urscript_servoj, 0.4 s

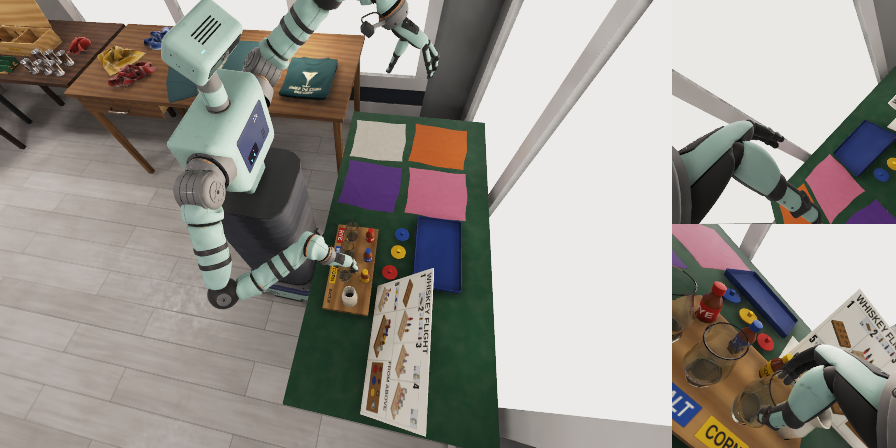R joints 10 45 -34 119 37 -82 73, 398 -231 111, 2 0 -100, 100 2 2, 43, tips 13 9 105, 17 64 105, 3 65 105. L joints 127 50 -80 75 130 -108 88, 508 91 660, 0 0 -100, -100 0 0, 81, tips 13 10 103, 18 -89 104, 3 -90 105. Torso joints 359. Base. Camera 515 -602 1129, -16 46 -87, 97 22 -6
servoj([0.1663, 0.7870, -0.5878, 2.0827, 0.6408, -1.4268, 1.2680]) # right
rq_move(119) # right
set_thumb([0.013, 0.009, 0.105]) # right
set_index([0.017, 0.064, 0.105]) # right
set_middle([0.003, 0.065, 0.105]) # right
servoj([2.2202, 0.8800, -1.3948, 1.3171, 2.2642, -1.8766, 1.5287]) # left
rq_move(0) # left
set_thumb([0.013, 0.010, 0.103]) # left
set_index([0.018, -0.089, 0.104]) # left
set_middle([0.003, -0.090, 0.105]) # left
set_torso([0.359])
set_base([0.000, 0.000, 0.0000])

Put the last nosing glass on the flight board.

servoj([0.1626, 0.7826, -0.5932, 2.0707, 0.6261, -1.4104, 1.2624]) # right
rq_move(165) # right
set_thumb([0.014, 0.027, 0.102]) # right
set_index([0.017, 0.053, 0.103]) # right
set_middle([0.003, 0.058, 0.103]) # right
set_base([0.000, 0.000, -0.0002])
